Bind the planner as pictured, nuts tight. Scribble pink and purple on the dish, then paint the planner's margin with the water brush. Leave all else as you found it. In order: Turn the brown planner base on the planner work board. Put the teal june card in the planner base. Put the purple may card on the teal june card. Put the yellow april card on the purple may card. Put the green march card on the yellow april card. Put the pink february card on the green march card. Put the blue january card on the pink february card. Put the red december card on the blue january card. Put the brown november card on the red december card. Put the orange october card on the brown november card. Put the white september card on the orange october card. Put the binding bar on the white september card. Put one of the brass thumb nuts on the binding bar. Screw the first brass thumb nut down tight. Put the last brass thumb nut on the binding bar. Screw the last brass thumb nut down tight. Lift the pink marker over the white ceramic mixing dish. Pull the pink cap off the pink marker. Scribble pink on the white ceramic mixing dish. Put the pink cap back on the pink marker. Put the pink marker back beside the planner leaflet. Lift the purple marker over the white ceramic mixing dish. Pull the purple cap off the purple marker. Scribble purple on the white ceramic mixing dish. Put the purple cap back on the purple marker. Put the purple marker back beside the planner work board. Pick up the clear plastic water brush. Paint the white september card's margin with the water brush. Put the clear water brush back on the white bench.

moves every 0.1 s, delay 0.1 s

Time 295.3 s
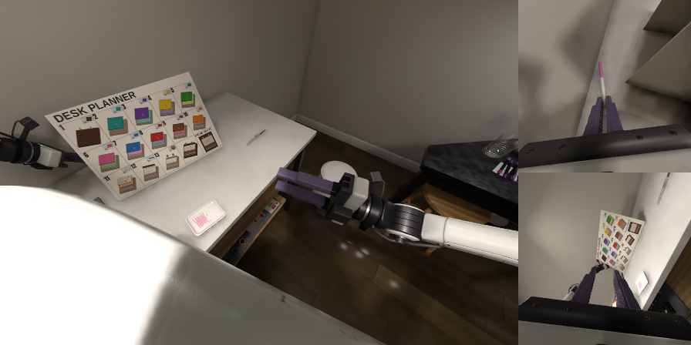C551 R510585314408500540500600500040e617544244 L348627369522580557593500464008e368536276 E524552

L513508519
L512507517
L510507514
L508506511
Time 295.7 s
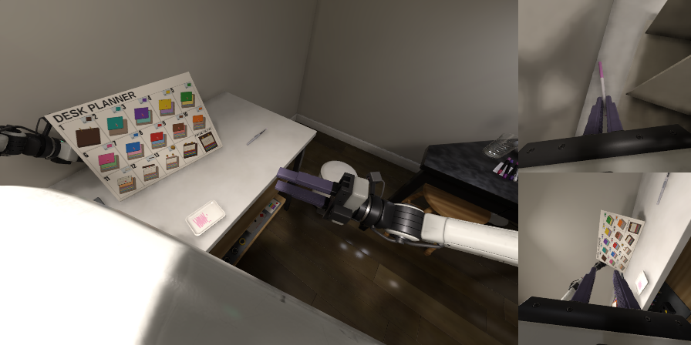C551 R510585314408500540500600500040e617544244 L353630376522580556593500465008e371537284 E524552

L506505508
L505505506
L503506504
L501504502
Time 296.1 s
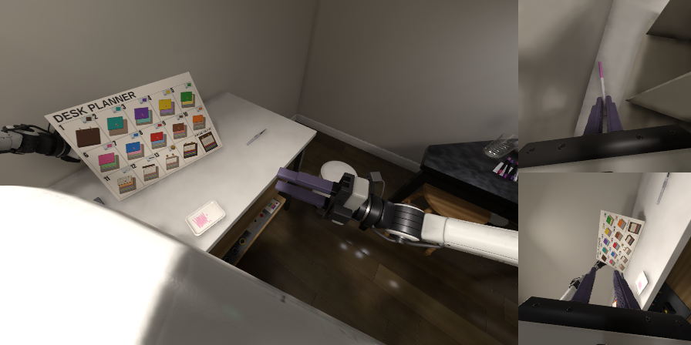C551 R510585314408500540500600500040e617544244 L355632379522580557593500465008e373538287 E524552

L501501500500500500510
L501501500500500500509
hold
hold
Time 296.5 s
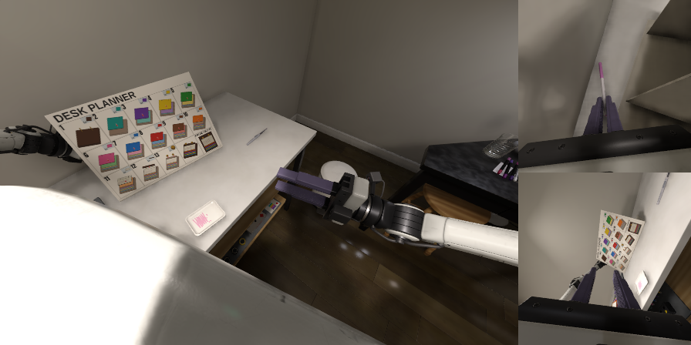C551 R510585314408500540500600500040e617544244 L355633379521580557594500465010e373538288 E524552

hold
hold
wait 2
L498496497
L496492494
